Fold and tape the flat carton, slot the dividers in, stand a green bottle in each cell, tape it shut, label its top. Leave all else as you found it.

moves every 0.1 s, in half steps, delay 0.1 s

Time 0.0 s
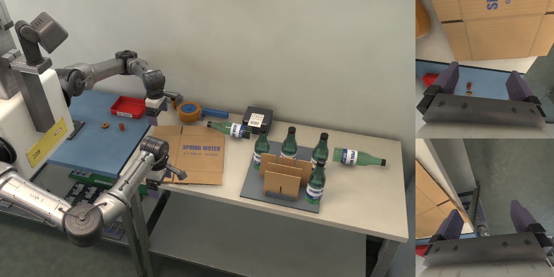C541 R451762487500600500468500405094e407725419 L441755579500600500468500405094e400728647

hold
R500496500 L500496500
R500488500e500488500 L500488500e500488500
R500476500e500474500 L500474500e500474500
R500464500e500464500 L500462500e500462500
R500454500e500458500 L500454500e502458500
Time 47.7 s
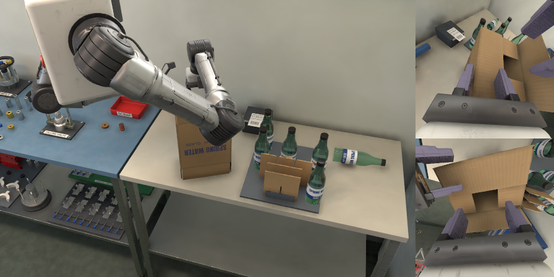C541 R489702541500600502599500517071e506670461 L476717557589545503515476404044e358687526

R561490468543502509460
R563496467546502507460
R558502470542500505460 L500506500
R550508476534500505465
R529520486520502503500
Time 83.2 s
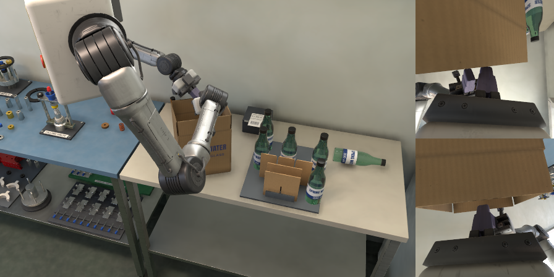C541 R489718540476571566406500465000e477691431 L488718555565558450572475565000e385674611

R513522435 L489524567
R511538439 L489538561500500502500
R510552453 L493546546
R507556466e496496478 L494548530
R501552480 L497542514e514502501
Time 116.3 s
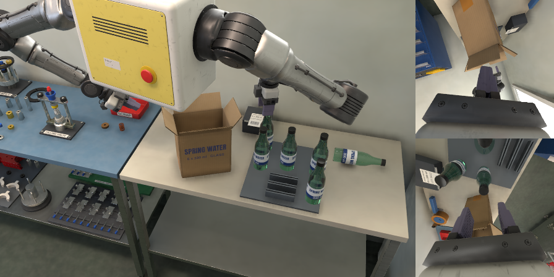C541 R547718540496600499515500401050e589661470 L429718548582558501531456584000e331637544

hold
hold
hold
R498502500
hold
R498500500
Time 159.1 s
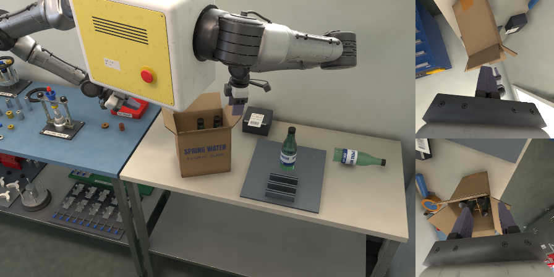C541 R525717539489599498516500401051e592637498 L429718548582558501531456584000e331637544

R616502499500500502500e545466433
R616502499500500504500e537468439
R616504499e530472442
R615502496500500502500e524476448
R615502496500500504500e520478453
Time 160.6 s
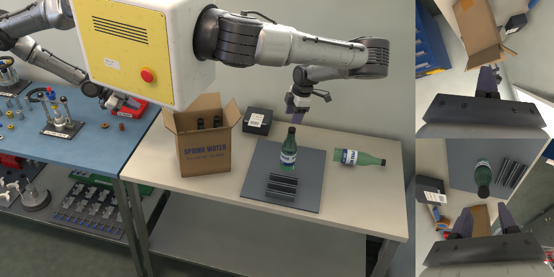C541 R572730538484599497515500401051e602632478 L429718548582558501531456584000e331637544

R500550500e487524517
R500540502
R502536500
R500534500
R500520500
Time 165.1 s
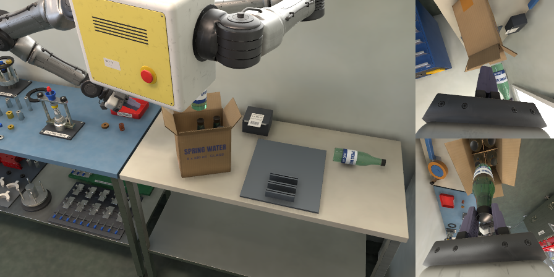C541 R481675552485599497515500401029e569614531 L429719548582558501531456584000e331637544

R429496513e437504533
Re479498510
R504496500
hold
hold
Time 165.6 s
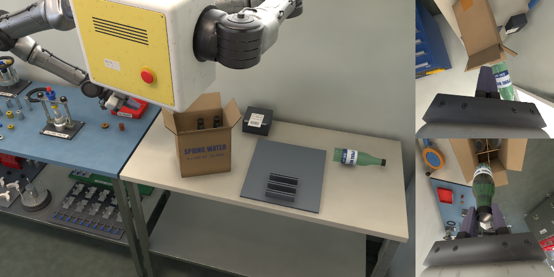C541 R468674553484599498515500401029e554615539 L429719548582558501531456584000e331637544

hold
hold
R502498502
hold
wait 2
R498536500
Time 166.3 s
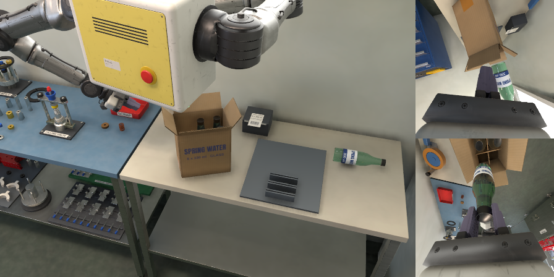C541 R468675554484599498515500401029e555615539 L429718548582558501531456584000e331637544

R496574500
R494592498
R498594500e482554495
R500594500e485554491
R502592500e485554489
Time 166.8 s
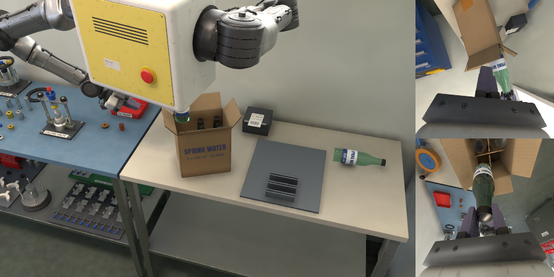C541 R467694554484599498515500401029e552627538 L429718548582558501531456584000e331637544

R502582498e485548491
R502572498e485542491
R500574500e483544489
R500584502e479550486
R500596500e473556482
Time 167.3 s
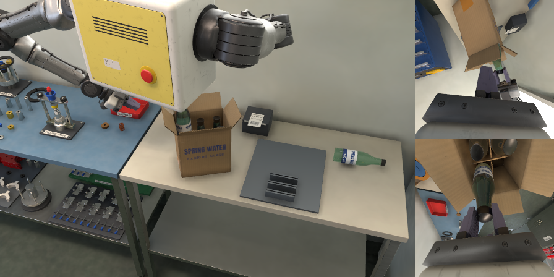C541 R468718554484599498515500401029e548641535 L429718548582558501531456584000e331637544

R502596500e474566472
R500580500e478566466
R500558498
R500538500
R502528502500500500510
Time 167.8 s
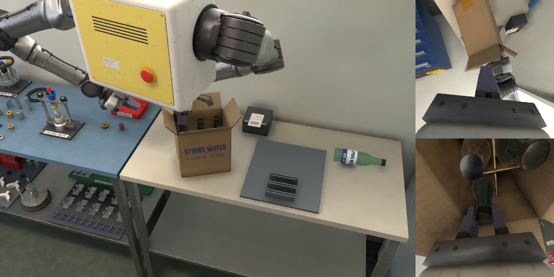C541 R468742553484599498515500401029e542658527 L429719548582558501531456584000e331637544

R500514502500500500507
hold
hold
hold
hold
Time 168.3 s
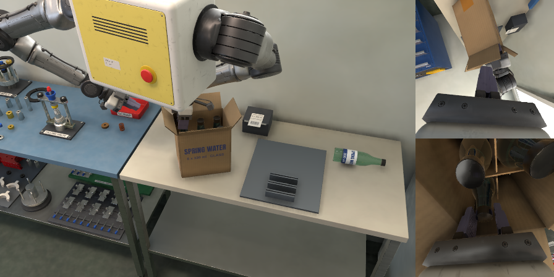C541 R468745554484599498515500401036e540660526 L429719548582558501531456584000e331637544

hold
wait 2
R500450500500500500515 L488504501502508498500
R500400500e536448525 L476506502506516496500
R506382502e540434529 L471506506508518497500
R514388497e543436521 L470508502508516497500
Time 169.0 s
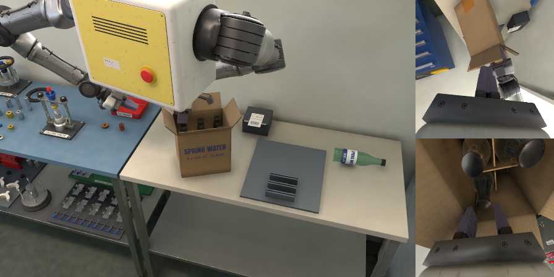C541 R468735554484599498515500401038e544654529 L426719548582557497535453581000e332634549

R544408497498506498500e558442504 L470508502506516496500
R576432500498512496500e573450487 L472508502506518496500
R602452498498514496500e586454472 L472508500506518496500
R615464494498516496500e593456459 L470510500506518498500
R619468495498516496500e590458451 L472510502508518497500
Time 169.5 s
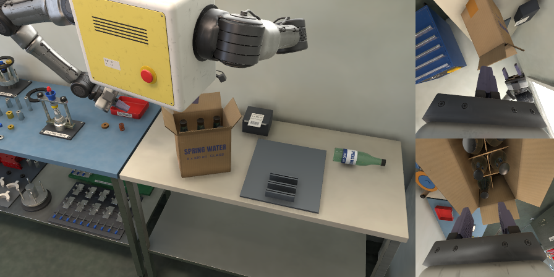C541 R483712553486599499508500400051e562639528 L418721549583555487546447571000e333629556

R621468495498516494500e584458446 L472508502508518497500
R621470495498516494500e581456440 L470508502506518496500
R621468497500516496500e575454435 L470508504506518496500
R621468497500516496500 L472508502508518497500
R619470497498516494500 L472510502508516497500
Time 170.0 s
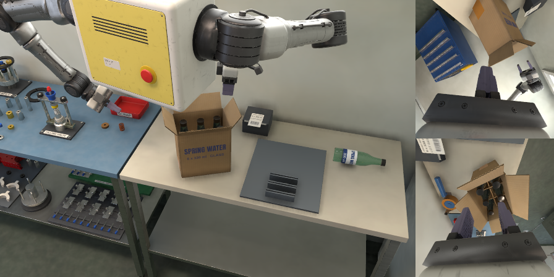C541 R516703552490600500493499400051e585627513 L410724549581553477555441558000e334627558

R619470497498516494500 L470510502506516496500
R621468497498516494500e547460431 L470508502506518496500
R621468495498516496500e539460435 L472508502508518497500
R619468497498516496500e533462438 L470508504508518497500
R619468497500516494500 L470510502506518498500
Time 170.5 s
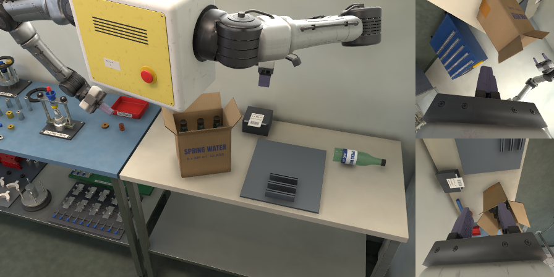C541 R552694551495600500476499403051e601615490 L401726550578553467562434542000e334626558

R619468497500516494500 L470510502506518498500
R621468495498516494500 L470508502506518496500
R611472496498516496500 L472508502506516496500
R568484497500510498500 L484506501504510498500
R522494500
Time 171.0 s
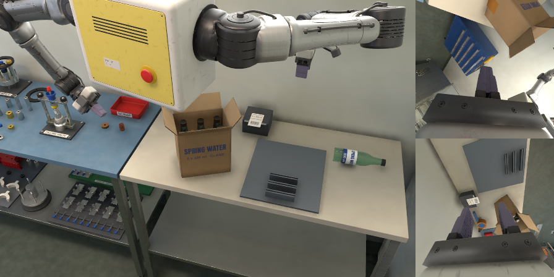C541 R581686551499600500463500407051e606611478 L393728550574553458566431529000e334627558

hold
hold
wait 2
R498500500
hold
R498500500
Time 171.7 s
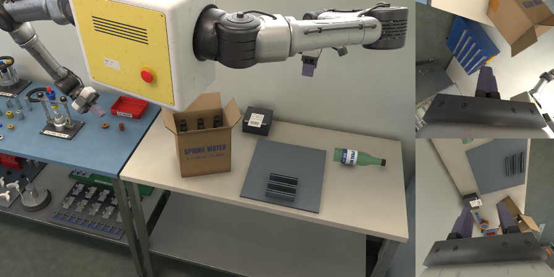C541 R584685551500600500461500408051e606610477 L393729550573553457566431528000e334627558

hold
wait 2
B501497501
B503488504
L502500500 B505476508
B508463511
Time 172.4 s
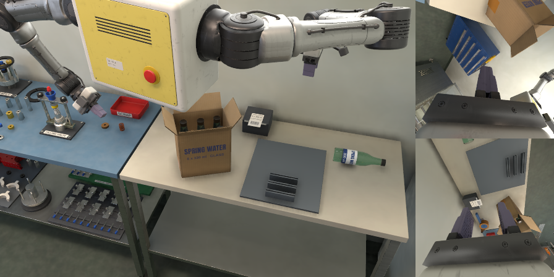C541 R586685551499600500462500407051e608610478 L395729549573553458566431528000e336627557

B510453515
B511445518
B511441519
B510439519
B509441519
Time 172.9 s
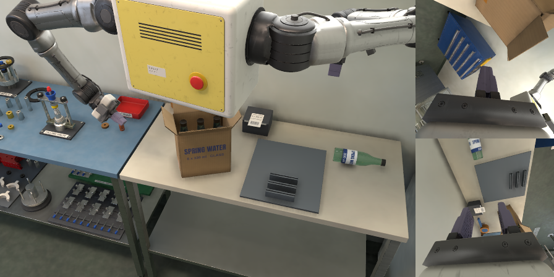C541 R609685550500600500468500405051e633610478 L418729536576553462564431532000e357627542

B508445518
B506452515
B504462512
B503475508
B502488504
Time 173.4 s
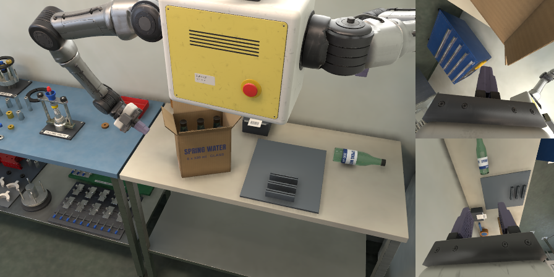C541 R631685548500600500474500403051e662610479 L441729523578553467562431536000e382627524

hold
hold
hold
hold
hold
hold
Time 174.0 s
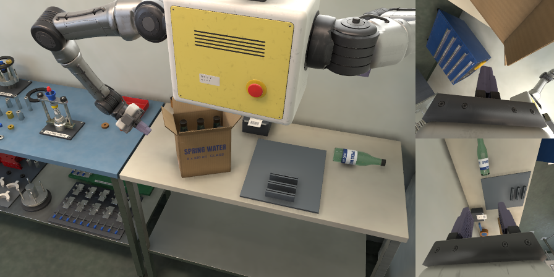C541 R630685549500600500474500403051e662610479 L441729523578553467562431536000e382627523

R500506500e500506500 L500506500e500506500
R500518500e500518500 L500518500e500518500
R500530500e500530500 L500530500e500530500
R500538500e500538500 L500538500e500538500
R500546500e500544500 L500546500e500546500
R500552500e500548502 L500552500e502552498
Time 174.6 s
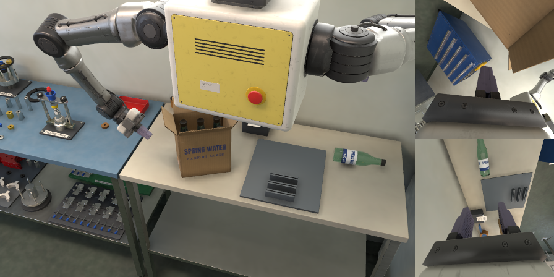C541 R631691549500600500474500403051e662616479 L441735523578553467562431536000e382633523

R500548500e500544500 L500548500e502546498
R500538500e500536500 L500538500e500538500
R500536500e500538500 L500536500e500536500
R500538500e500538500 L500538500e500536500
R500536500e500536500 L500536500e500536500
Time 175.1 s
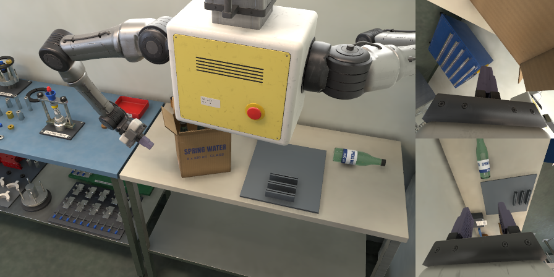C541 R631705549500600500474500403051e662630479 L441748523578553467562431536000e383648523

R500534500e500536500 L500534500e500536500
R500534500e500534500 L500534500e500534500
R500536500e500534500 L500536500e500534500
R500534500e500536500 L500536500e500536500
R500534500e500536500 L500534500e498534500
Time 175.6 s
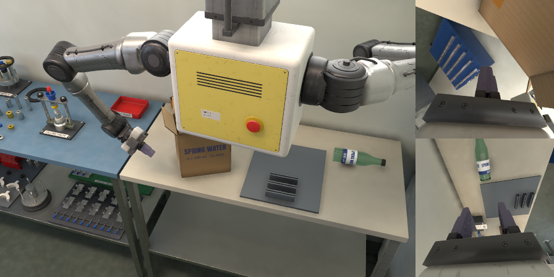C541 R631714549500600500474500403051e662638479 L441757523578553467562431536000e383655523

R500538500e500538500 L500536500e498538500
R498544500e500544500 L500544500e500542500
R498542500e500542500 L500542500e500542500
R500540500e500542500 L500540500e500540500
R500538500e500540500 L500540500e500538500
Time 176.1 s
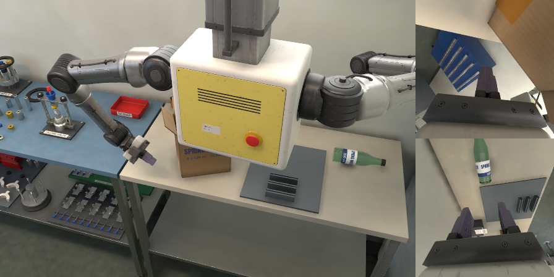C541 R630725549500600500474500403051e662649479 L441768523578553467562431536000e382666523

R500534500e500536498 L500534500e500534502
R500524500e502530498 L500522500e498522504
R500512500 L500510502
L500502500
hold
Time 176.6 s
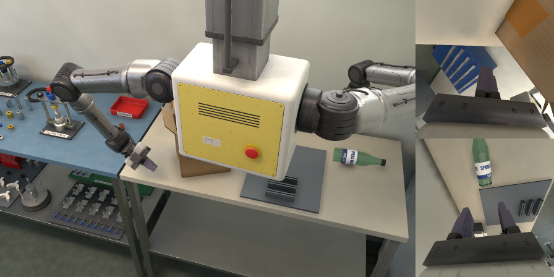C541 R630732549500600500474500403051e662657479 L441775523578553467562431536000e382673524

R502502500
hold
R502502500500500500504
R525524492502500504500
R557558482501500508500
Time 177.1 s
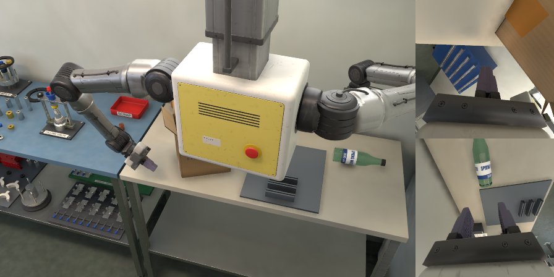C541 R631733549499600500474500403051e662657479 L441775523578553467562431536000e382674524

R578578476501502510500
R580580476503502510500
R582580476505500510500
R582580476505500510500e499534484
R582578476503502510500
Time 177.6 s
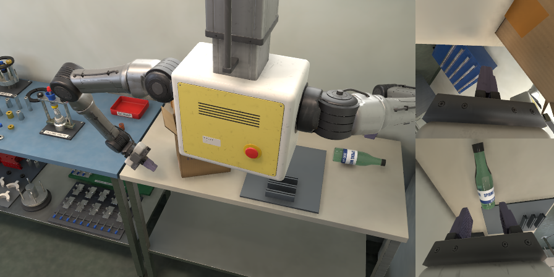C541 R652754542489599503474500404055e664667471 L441775523578553467562431536000e382674524

R580578478503502510500
R572578479503500508500
R562574481503500508500
R539564489
R512556497
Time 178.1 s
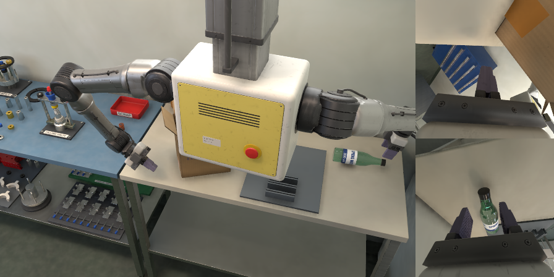C541 R673776536480598505472500404055e659682472 L441775523578553467562431536000e382674524

R496550504
R490550505
R490548505
R490548503500500500494
R492534501
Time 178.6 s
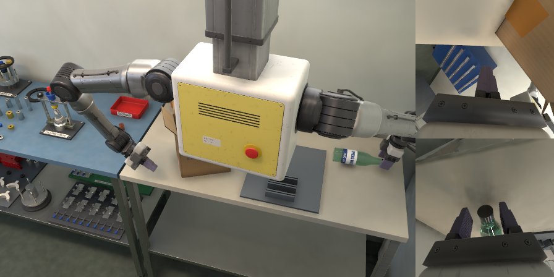C541 R671790537480598505473500404055e652693478 L441775523578553467562431536000e382674524

hold
hold
R502498500500500500494
R500500500500500500494
R498500500500500500494
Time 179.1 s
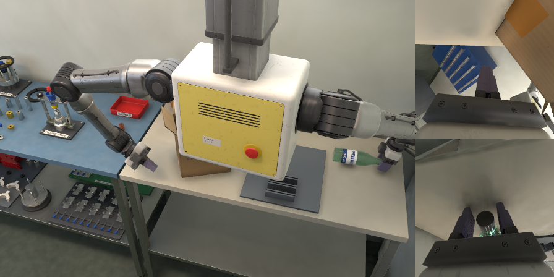C541 R670791537480598506473500404043e651694478 L441775523578553467562431536000e382674524

R500500500500500500494
R502500500500500500494
R500500500500500500494
R498500500500500500494
R500500500500500500494
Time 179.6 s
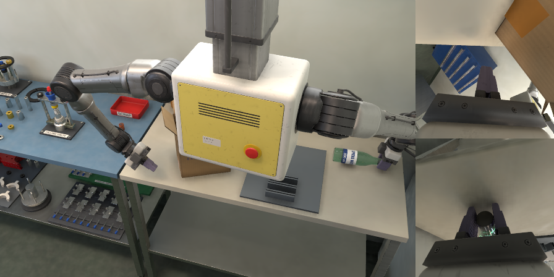C541 R670791537480598506473500404029e652694478 L441775523578553467562431536000e382674524

hold
hold
R500500500500500500494
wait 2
R498482502e512480497
R498462502e525462488
R508438501
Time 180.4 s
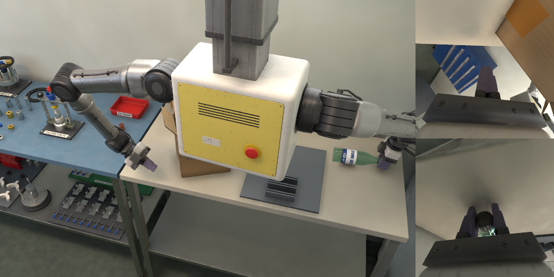C541 R670788537481598505473500404029e654690477 L441775523578553467562431536000e382674524

R518424495
R519420493
R512424497
R504434500
R498442502
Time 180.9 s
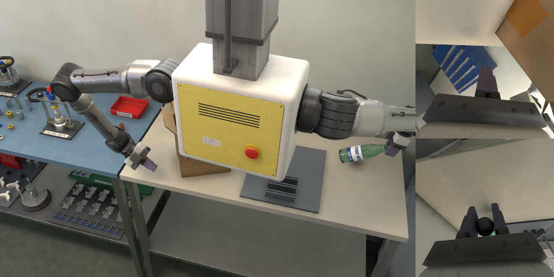C541 R673770537481598505473500404029e661679471 L441775523578553467562431536000e382674524

R492450501e513466487
R488456505
R481464507500500500500
R471470508498500496500
R463474511495500484500
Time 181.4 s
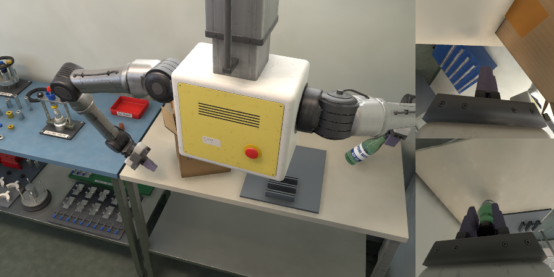C541 R668758538482598505473500404029e664670466 L441776523578553467562431536000e382674524

R457476515492500473500
R453478517490500469500
R451482514490500467500
R449488514490500467500
R449492514490500467500e484488551
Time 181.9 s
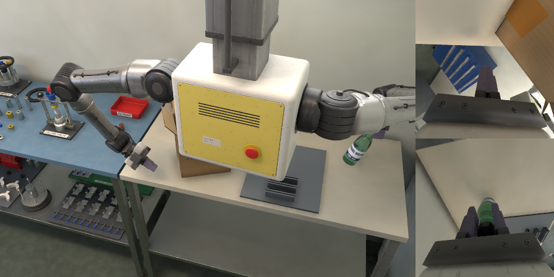C541 R655752542513599496473500404029e663665474 L441776523578553467562431536000e382674524

R455498513492500471500
R465502511494500479500
R475504506495500486500
R484506503497500490500
hold
